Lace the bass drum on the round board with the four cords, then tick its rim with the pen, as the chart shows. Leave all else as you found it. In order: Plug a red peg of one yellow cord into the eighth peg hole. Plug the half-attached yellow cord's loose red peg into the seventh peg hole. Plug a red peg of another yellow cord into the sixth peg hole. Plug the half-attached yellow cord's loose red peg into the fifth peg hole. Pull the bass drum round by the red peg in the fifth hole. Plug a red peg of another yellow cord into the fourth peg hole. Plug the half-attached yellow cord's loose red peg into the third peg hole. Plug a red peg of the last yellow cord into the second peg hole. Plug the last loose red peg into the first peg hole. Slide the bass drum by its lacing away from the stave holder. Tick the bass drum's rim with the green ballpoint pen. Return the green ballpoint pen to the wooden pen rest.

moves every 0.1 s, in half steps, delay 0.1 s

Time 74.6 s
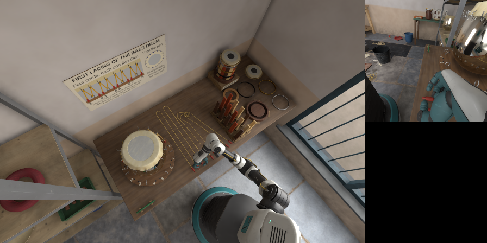C568 R538826300519587454408498460013t518527606i518566607m506544574r490540566l478539560e614817299

B491451573
B491450573
B491451573
B491452571
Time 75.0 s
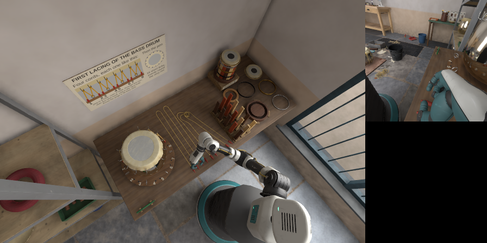C568 R534826300528587459419498442013t518527606i518566607m506544574r490540566l478539560e608817314

B492456565
B492460558
B493466550
B494474539
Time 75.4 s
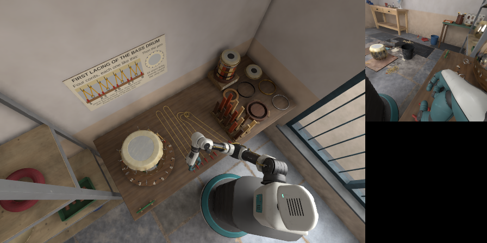C568 R530826299534587464430498429013t518527606i518566607m506544574r490540566l478539560e601817325

B496482527
B498491514
hold
hold
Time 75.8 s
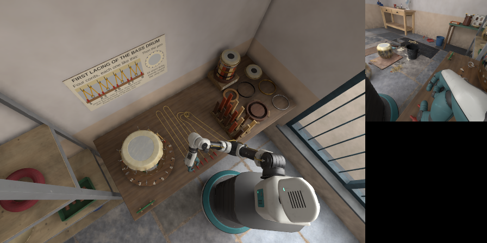C568 R529826298536587466434499425013t518527606i518566607m506544574r490540566l478539560e598818328

hold
hold
hold
R501500502500506500500
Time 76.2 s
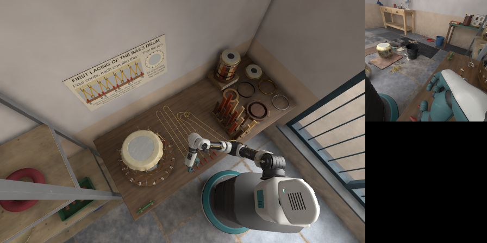C568 R529826298536587466434499425013t518527606i518566607m506544574r490540566l478539560e599817329

R499504503499512498500
R494514502498522496500
R493522503498528494500
R498528510498528496500
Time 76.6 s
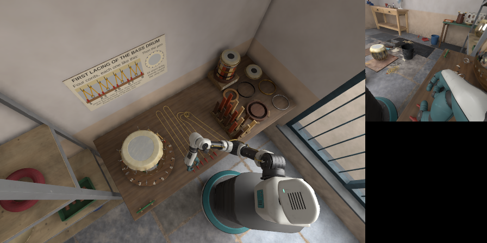C568 R528829299533586461424500435013t518527606i518567607m506544574r490540566l478539560e603818330

R506530515499524498500
R507540512499516498500
R507546506499508498500
R503542501500504500500
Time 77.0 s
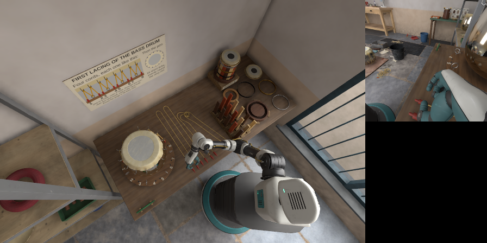C568 R528837301530585456417500444013t518527606i518567607m506544574r490540566l478539560e610819331

R502530499
R501514497
hold
hold
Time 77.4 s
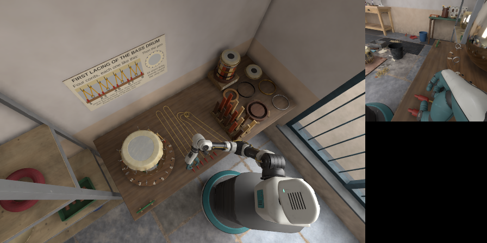C568 R528842301529585456416500445013t518527606i518567607m506544574r490540566l478539560e611820330

hold
R501498497500496500500
R500504496500490500500
R498508494500486500500
R497508493500484500500
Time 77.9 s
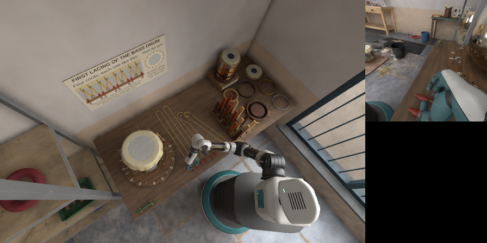C568 R528843301532585457420500441013t518527606i518567607m506544574r490540566l478539560e608821328

R497506493500484500500
R499506494500484500500
R498508494501484502500
R498508494500484500500
